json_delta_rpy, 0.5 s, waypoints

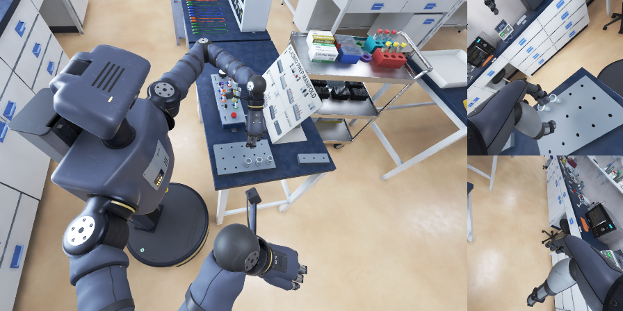R 484 -200 1110, 0 0 -100, 100 0 0, 96, tips 15 -12 123, 21 106 124, 4 106 125, -13 107 122, -28 104 102. L 389 256 946, -1 1 -100, -30 95 1, 38, tips 15 -20 124, 24 -73 126, 7 -73 125, -10 -40 66, -21 -39 60. Base. Camera 349 -263 1663, -1 51 -86, 98 17 9

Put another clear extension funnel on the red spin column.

{"right": {"position": {"x": 0.2, "y": -0.1, "z": -0.2}, "rotation": {"roll": 0.1, "pitch": 0.0, "yaw": 0.0}}, "left": {"position": {"x": 20.4, "y": -58.9, "z": -49.0}, "rotation": {"roll": -0.1, "pitch": -0.3, "yaw": -8.3}, "thumb": {"thumb_x": 0.1, "thumb_y": -0.1, "thumb_z": 0.0}, "index": {"index_x": 0.0, "index_y": -0.1, "index_z": 0.0}, "middle": {"middle_x": 0.0, "middle_y": 0.5, "middle_z": 0.0}, "ring": {"ring_x": -0.1, "ring_y": 0.3, "ring_z": 0.1}, "little": {"little_x": 0.3, "little_y": -0.1, "little_z": 0.1}}, "base": {"forward": 0.1, "left": 0.0, "turn_left": 0.0}}
